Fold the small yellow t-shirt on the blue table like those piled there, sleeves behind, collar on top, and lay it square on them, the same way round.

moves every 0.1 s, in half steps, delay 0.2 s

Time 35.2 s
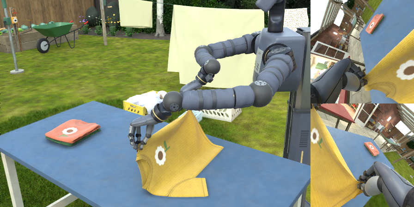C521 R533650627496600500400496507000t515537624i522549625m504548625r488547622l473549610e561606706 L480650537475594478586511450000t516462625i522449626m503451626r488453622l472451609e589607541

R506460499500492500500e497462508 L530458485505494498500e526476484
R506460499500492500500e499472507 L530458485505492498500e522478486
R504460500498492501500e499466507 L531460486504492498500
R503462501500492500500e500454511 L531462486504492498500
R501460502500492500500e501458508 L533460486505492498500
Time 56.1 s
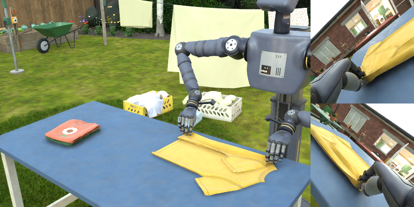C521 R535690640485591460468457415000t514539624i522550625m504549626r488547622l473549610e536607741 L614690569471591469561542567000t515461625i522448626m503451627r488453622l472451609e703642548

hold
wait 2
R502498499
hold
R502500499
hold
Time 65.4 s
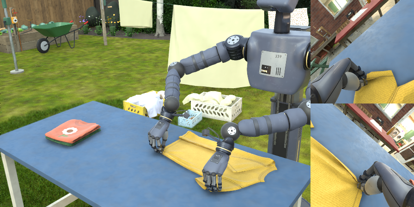C521 R499694603500600500433500426000t514538625i522550626m504550626r487547622l473549609e524626700 L545693528498600498567502574000t515463625i521449625m504451626r488453622l472451610e642632552

Lt504466485i498516493m501510495
Lt506452471i498524487m502515491
Lt508451469i499526486
Rt508547471m501484491
hold
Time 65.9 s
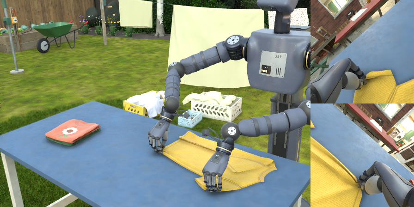C521 R499694603500600500433500426000t514540625i522550626m504551626r487547622l473549609e524626700 L545694529498600499567502574000t514460625i519447626m502452626r488453622l472451610e642632552

hold
hold
R498500501 L498494501
R498496501498500501500 L501486502498500501500
R498492501496500502500 L501478502497500503500t506454470
R501488502495500504500 L503474501495500504500
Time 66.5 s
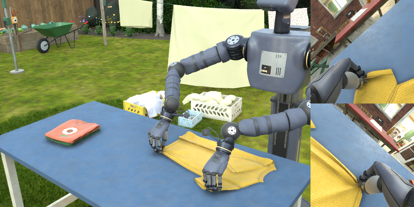C521 R499693603500600500433500426000t513541624i522550626m503551626r487547622l473549609e524626700 L545693529498600498567502574000t516458625i522446626m503452626r488453622l472451610e642632552

R503486501494500507500 L503466503493500505500e512484484
R503484503493500505500 L507460506493500505500
R504482505492500506500 L511456510494500507500
R505482507492500508500 L514456516494500507500
R505482507492500508500 L516454517492500506500
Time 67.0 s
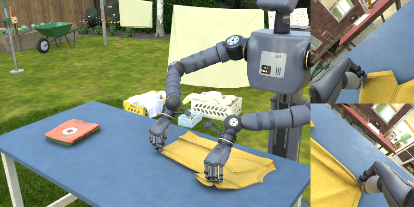C521 R499690604495600495433493426000t513541624i522550625m503551627r487547622l473549609e524625703 L546684530494600493567509574000t516458625i522446626m503452626r488453622l472451610e646629549

R507482506492500508500 L520456520492500506500
R508484509492500508500 L523458523492500508500
R509484511492500506500 L526462526492500508500
R511484510492500506500 L528464529492500508500
R511488510492500508500 L529468531492500508500
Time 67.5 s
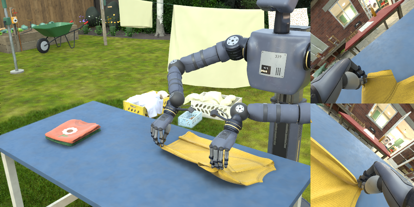C521 R501685606488599488434483427000t513541624i522550625m503551627r487547622l473549609e525625708 L551672535487598486566519573000t516458625i522446626m503452626r488453622l472451610e653627544

R509490511492500508500 L530472533492500506500e524494490
R510488513491500508500 L532476534492500506500
R513490514491500508500 L534478538492500508500
R513494514492500508500 L537484539492500508500
R513494514492500508500 L537488539492500506500
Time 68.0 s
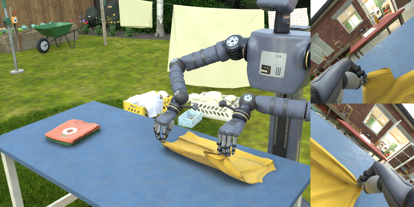C521 R503682609481596480435472429000t513541624i522550625m503551627r487547622l473549609e527624714 L560664543480596478564530571000t516458625i522446626m503452626r488453622l472451610e660627542

R513494514492500506500 L537492539492500506500e518506496
R513496514492500506500 L537496539492500508500e517506499
R513498514492500508500 L537498539492500508500
R513500514492500508500 L537504540493500505500
R513502514492500508500 L537510539493500505500
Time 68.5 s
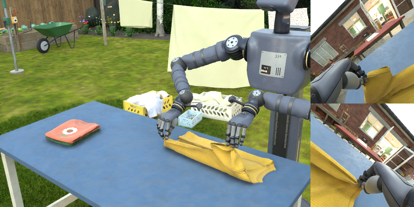C521 R507680612475593473438463431000t513541624i522549625m503551627r487547622l473549609e529624720 L569661554473592471561540568000t516458625i522446626m503452626r488453622l472451610e666629541

R512504512492500508500 L536512537492500506500
R512506512492500508500 L533516536492500508500e511518506
R511504510492500506500 L529518531492500508500
R508504509493500505500 L525518528493500505500
R508504508493500505500 L520518522495500504500
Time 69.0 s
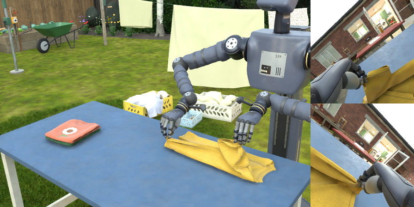C521 R510681615468589466441453434000t513541624i522549625m503551627r487547622l473549609e531625725 L579664564467587465559549565000t516457625i522446626m503452626r488453622l472451610e670635543

R505504507495500504500 L516516517495500504500
R504504505497500503500 L512512512
R503504503 L508510509498500501500
R503504501498500501500 L504506505
hold
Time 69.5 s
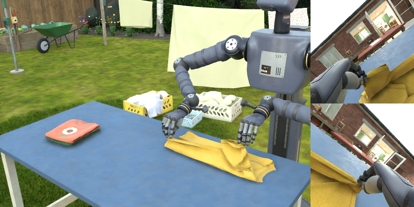C521 R511682617465586462443448437000t513541624i522549625m503552627r487547622l473549609e533627727 L583668569464585461557553563000t516457625i522446626m503452626r488453622l472451610e672639545

hold
hold
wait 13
R497500499502500499500e494492496 L496496495
R496500495503500497500 L490494487503500497500
R492502491507500495500 L482492479505500496500
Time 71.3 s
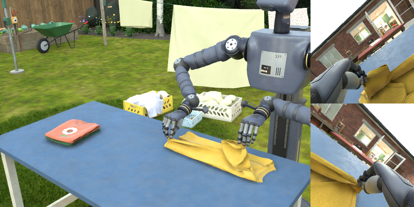C521 R511682617465585462443448437000t513541624i522549625m503552627r487547622l473549609e533627727 L583668569464585461557553563000t516457625i522446626m503452626r488453622l472451610e672640546

R491506489508500492500 L475488474507500495500e491478489
R488504488509500492500 L472488471508500492500
R488504488509500492500 L470488467509500492500
R489504485509500492500 L468492468509500492500
R490506487509500492500 L468494468508500492500
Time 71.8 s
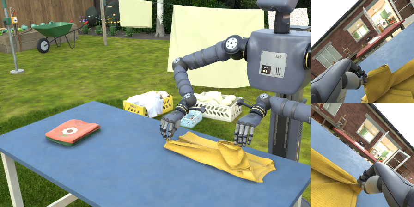C521 R509683615470590468440456433000t513542624i522549625m503552627r487547622l473549609e531626724 L578666563469588465560547565000t516457625i522446626m503452626r488453622l472451610e670636543

R488508488509500492500 L470498467508500492500e488480492
R488506488509500492500 L470498467510500493500
R487506486508500492500 L470500467510500493500
R488508488508500494500 L470502467509500492500
R491508489508500494500 L471504469509500492500
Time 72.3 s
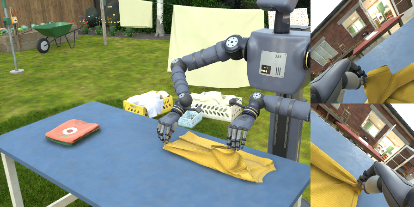C521 R506685611478594476437467430000t513542624i522550625m503552627r487547622l473549609e529625719 L569665554476593474563536569000t516457625i522446626m503452626r488453622l472451610e667631542

R491506489508500492500 L473504473508500492500
R492504491 L480504478507500495500
R495504493503500497500 L487502486
L495500493502500499500
hold
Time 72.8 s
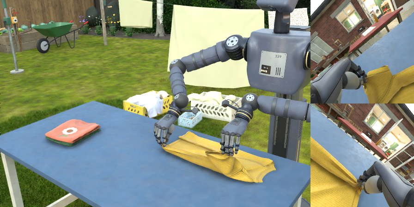C521 R503688609483597481435475428000t513542624i522550625m503552627r487547622l473549609e527626714 L562666547482596481565526572000t516457625i522446626m503452626r488453622l472451610e662629542

hold
hold
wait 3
R499500498502500499500 L495504493501500497500e495492498
R497500497504500498500 L487506486503500497500e490490498
R496502495505500496500 L479510477505500496500
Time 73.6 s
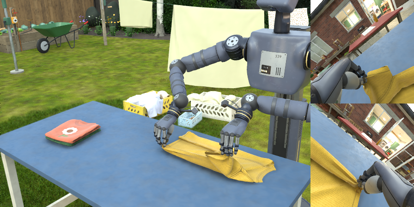C521 R503688608484597482435476428000t513542624i522550625m503552627r487547622l473549609e527626713 L562667546483597481565526572000t516457625i522446626m503452626r488453622l472451610e662629542

R496504495505500496500 L474516470507500495500
R496502495505500496500 L473520468507500495500
R496502495505500496500 L474522470507500495500
R495502493507500495500 L475526472507500495500
R495504493507500495500 L475528474507500495500
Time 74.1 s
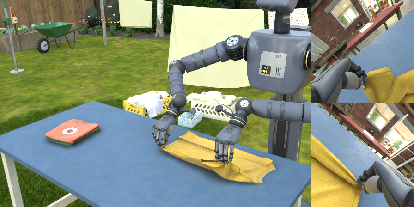C521 R502688607487598486434481427000t513542624i522550625m503552627r487547622l473549609e526625711 L556671539487598486566519573000t516457625i522446626m503452626r488453622l472451610e658627543

R495504493505500496500 L477530473504500494500
R496506495505500496500 L478532475505500496500
R496504495505500496500 L479532477505500496500
R497504497505500496500 L482534479e477500512
R498504496503500497500 L486528484502500499500
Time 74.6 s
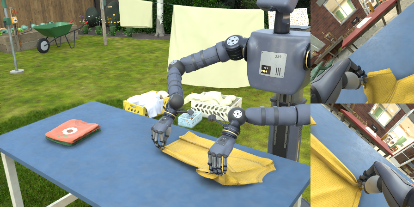C521 R501690606492599491433488426000t513542624i522550625m503552627r487547622l473549609e525625707 L549679532492599492567511574000t516457625i522446626m503452626r488453622l472451610e651628546

R499504498 L492520491502500499500
R500502500502500499500 L496510495
R500500500
hold
hold
